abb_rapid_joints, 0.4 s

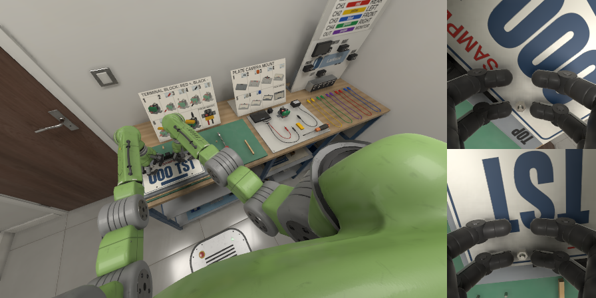R joints -20 22 52 17 41 -117 -25, 567 -8 56, -8 1 -100, 10 99 0, 17, tips 18 -17 131, 18 16 131, -18 17 130, -18 -16 131. L joints -3 10 59 27 46 -122 4, 572 155 55, -6 -7 -100, -76 65 0, 17, tips 18 16 130, 18 -16 131, -18 -17 130, -18 17 130. Torso joints 784. Base. Camera 100 -27 759, 52 -22 -82, -39 -92 0
T_ROB_R: MoveAbsJ [-20.2,21.6,51.7,17.5,41.4,-116.7,-24.8], vmax, fine, tool0;
T_ROB_R: g_MoveTo 16.6;
T_ROB_R: Set_thumb [18.3,-16.5,130.6];
T_ROB_R: Set_index [18.4,16.0,130.6];
T_ROB_R: Set_middle [-18.4,16.6,130.5];
T_ROB_R: Set_ring [-18.4,-16.2,130.7];
T_ROB_L: MoveAbsJ [-2.9,9.6,58.8,26.8,45.9,-121.6,4.3], vmax, fine, tool0;
T_ROB_L: g_MoveTo 16.8;
T_ROB_L: Set_thumb [18.4,16.5,130.2];
T_ROB_L: Set_index [18.4,-16.3,130.7];
T_ROB_L: Set_middle [-18.4,-17.1,130.5];
T_ROB_L: Set_ring [-18.4,16.8,130.4];
Set_torso [783.6];
Set_base [0.0,0.0,0.0];

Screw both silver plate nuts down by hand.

T_ROB_R: MoveAbsJ [-20.6,22.3,45.4,25.9,39.7,-121.4,-76.1], vmax, fine, tool0;
T_ROB_R: g_MoveTo 16.9;
T_ROB_R: Set_thumb [18.2,-17.0,130.9];
T_ROB_R: Set_index [18.4,16.6,130.1];
T_ROB_R: Set_middle [-18.4,16.4,130.3];
T_ROB_R: Set_ring [-18.4,-16.2,130.8];
T_ROB_L: MoveAbsJ [-2.9,7.7,65.0,20.3,41.1,-111.1,52.3], vmax, fine, tool0;
T_ROB_L: g_MoveTo 16.6;
T_ROB_L: Set_index [18.4,-16.1,130.2];
T_ROB_L: Set_middle [-18.4,-17.4,130.3];
T_ROB_L: Set_ring [-18.4,16.8,130.3];
Set_base [0.1,0.1,0.0];
